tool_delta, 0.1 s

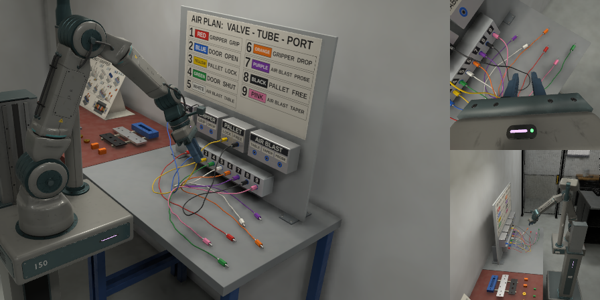R -41 603 1318, 50 86 -8, -16 0 -99, 26. Base. Camera 1686, 3 40 92, 100 -8 0

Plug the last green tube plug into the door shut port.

R523552520492499514500 B500500500
